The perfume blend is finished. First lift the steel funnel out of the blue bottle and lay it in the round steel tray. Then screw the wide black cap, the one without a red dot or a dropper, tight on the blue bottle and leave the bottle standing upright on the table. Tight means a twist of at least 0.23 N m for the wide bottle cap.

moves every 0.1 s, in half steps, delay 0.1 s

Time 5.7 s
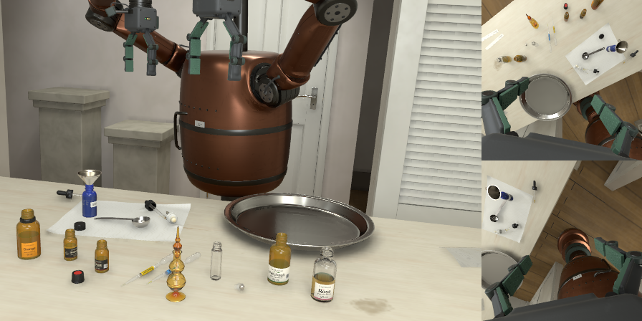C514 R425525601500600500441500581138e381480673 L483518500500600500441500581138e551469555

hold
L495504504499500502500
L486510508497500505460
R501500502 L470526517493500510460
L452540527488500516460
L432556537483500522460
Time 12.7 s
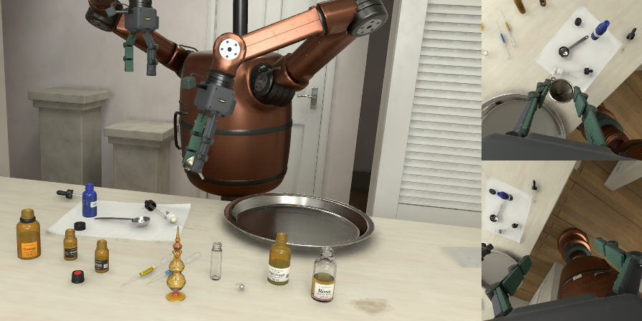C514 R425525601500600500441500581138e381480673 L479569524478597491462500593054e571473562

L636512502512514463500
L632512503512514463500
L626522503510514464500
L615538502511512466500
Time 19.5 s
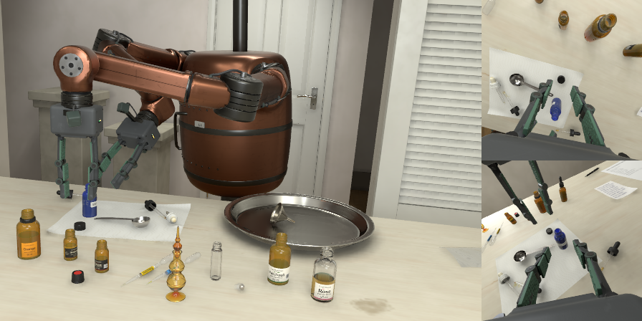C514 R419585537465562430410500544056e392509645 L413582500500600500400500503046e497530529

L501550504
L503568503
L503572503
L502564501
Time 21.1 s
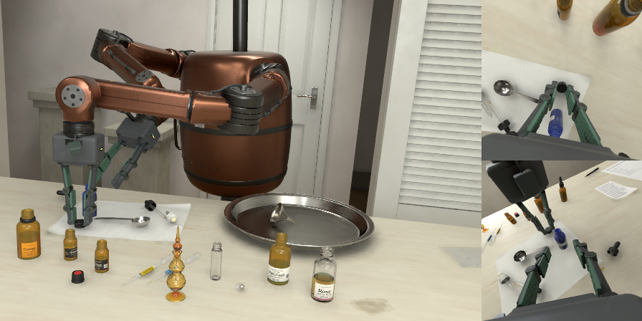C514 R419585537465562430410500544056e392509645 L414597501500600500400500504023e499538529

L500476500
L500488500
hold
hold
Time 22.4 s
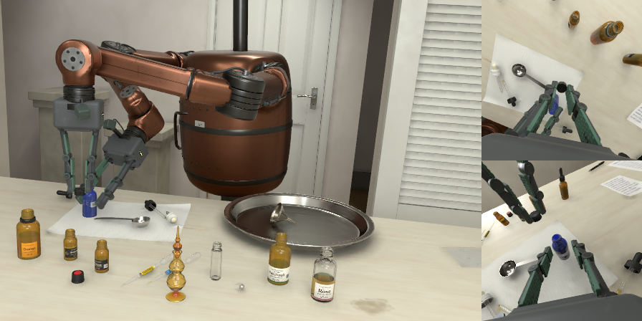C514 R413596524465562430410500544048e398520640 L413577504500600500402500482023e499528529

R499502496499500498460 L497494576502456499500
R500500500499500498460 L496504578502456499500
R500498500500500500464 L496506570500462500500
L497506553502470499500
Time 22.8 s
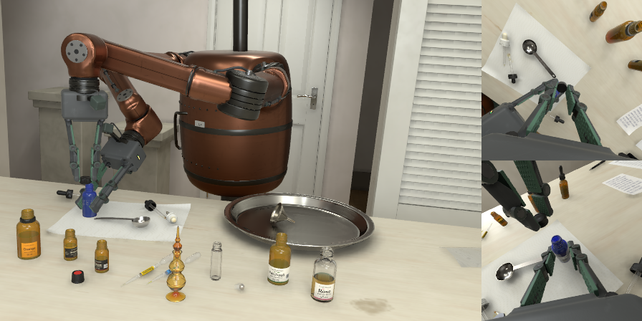C514 R413597523466562429410500544031e398520640 L413576516500600500409500458023e500529528

L498504536502480499500
L499502519
hold
hold
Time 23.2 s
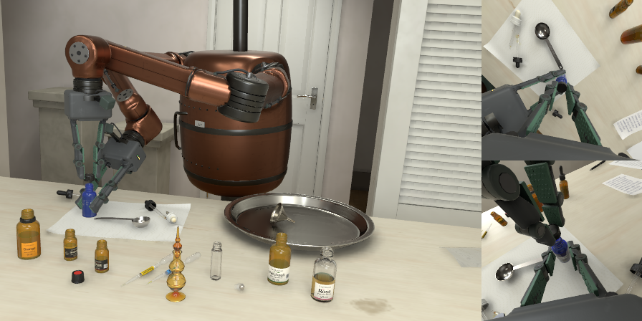C514 R413597523465562429410500544031e398520640 L412577522500600500415500447023e500530528

L501498502
hold
hold
hold
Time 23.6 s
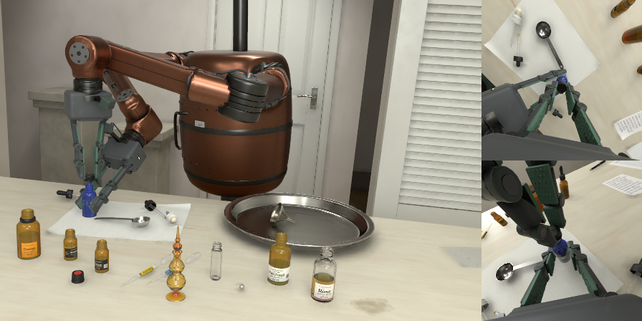C514 R413597523465562429410500544031e398520640 L412577522500600500415500447023e500530528

hold
R501498502
hold
hold
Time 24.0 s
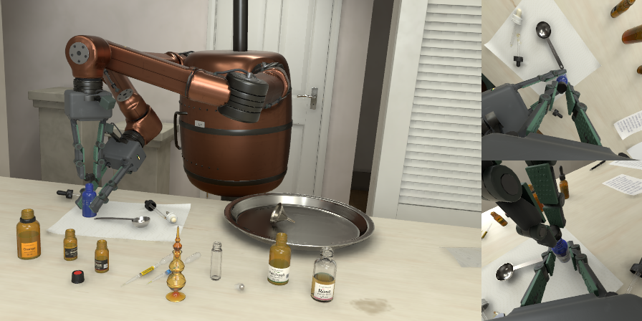C514 R413597523465562429410500544031e398520640 L412577522500600500415500447023e500530528

L500502500
R501498502 L500506500
L500512500
L500514500
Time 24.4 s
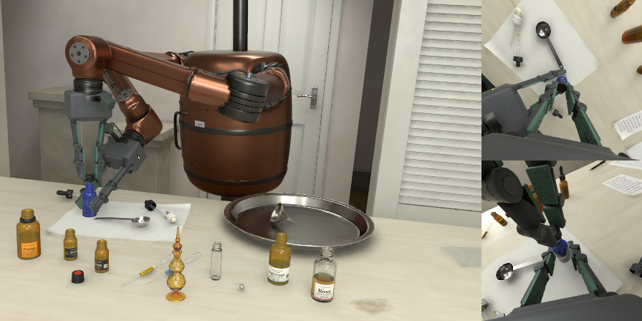C514 R413597523465562429410500544031e398520640 L412577522500600500415500447023e500530528

L498516501
L499516502
L501516502
L501516502498504501500
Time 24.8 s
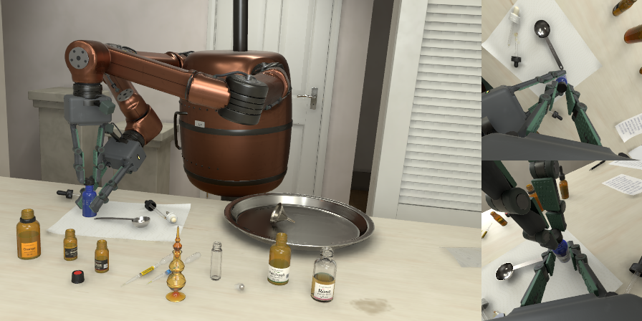C514 R413597523465562430410500544031e398520640 L412579522500600500415500447023e500531529

L502516501500526500500
L502516501500554500500
L502518501499590498500e504498499
L502516501499616498500
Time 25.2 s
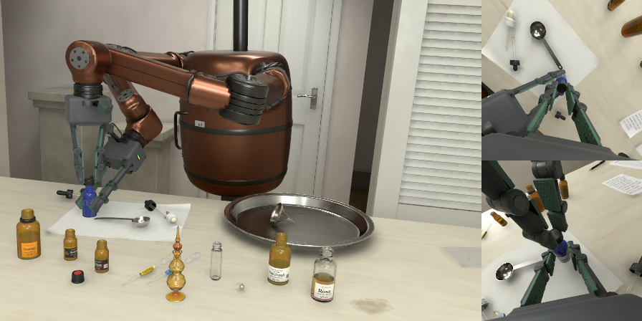C514 R413597523465562429410500544031e398520640 L412580522500600500407500464023e500532528

L502506499500630500500
L502506501500634500500
L502504499500636500500
L502504499500638500500
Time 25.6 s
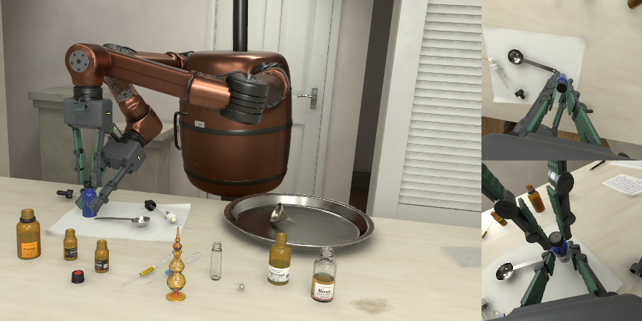C514 R413597523465562429410500544031e398520640 L413581522500600500407500538023e501531528

L502506499500638500500
L502504499500638500500e504494499
L502504501500636500500
L502506499500636500500
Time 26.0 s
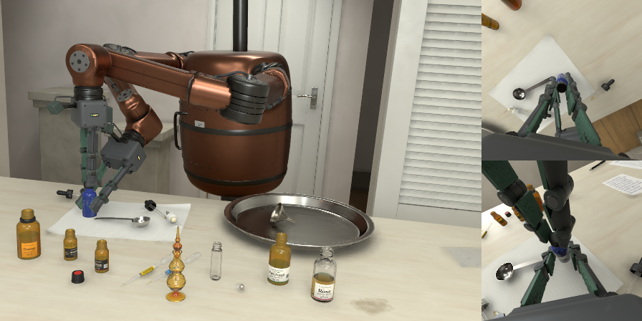C514 R413597523465562430410500544031e398520640 L413581522500600500455500589023e501531528

L502506499500636500500
L502504499500638500500
L502504499498638501500
L502504499498638501500e502496499
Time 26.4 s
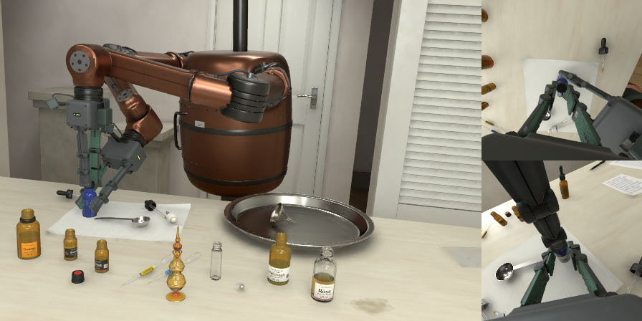C514 R413597523465562430410500544031e398520640 L413581522500600501543500590023e501530528

L502504499498636501500
L502504499499636498500
L502506499499636498500
L500504500498638499500
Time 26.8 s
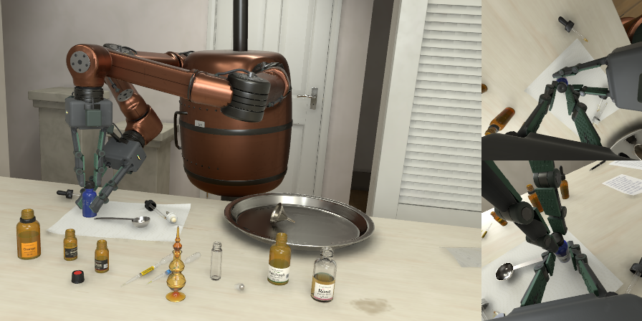C514 R413597523465562429410500544031e398520640 L413581522500600500595500531023e501530528

L500504500498638501500
L500504500498638501500e504496499
L500506500500636500500
L500504500500636500500
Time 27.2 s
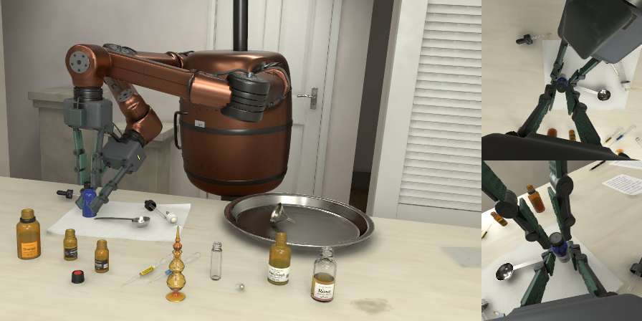C514 R413597523465562429410500544031e398520640 L412581522500600500588500452023e501529528

L500504500500636500500
L500504500498634501500
L502506499498620501500
L502504499498596501500e504494499
